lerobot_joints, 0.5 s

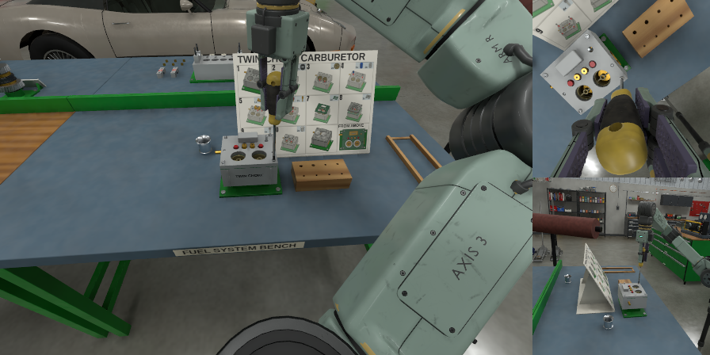R joints 43 120 -64 91 123 -111 -95, 648 93 1120, 1 1 -100, -38 -93 -1, 31. Torso joints 601. Base. Head 13 45. Camera 235 18 1333, 69 15 -70, 22 -98 0
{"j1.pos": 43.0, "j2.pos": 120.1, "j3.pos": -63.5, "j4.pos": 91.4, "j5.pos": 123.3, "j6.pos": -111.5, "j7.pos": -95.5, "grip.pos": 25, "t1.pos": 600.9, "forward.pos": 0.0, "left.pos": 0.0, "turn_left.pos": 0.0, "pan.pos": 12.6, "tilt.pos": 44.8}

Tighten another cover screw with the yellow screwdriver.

{"j1.pos": 43.5, "j2.pos": 121.8, "j3.pos": -65.5, "j4.pos": 91.0, "j5.pos": 124.5, "j6.pos": -109.9, "j7.pos": -30.7, "grip.pos": 19, "t1.pos": 601.5, "forward.pos": -0.1, "left.pos": 0.0, "turn_left.pos": 0.0, "pan.pos": 12.6, "tilt.pos": 44.8}
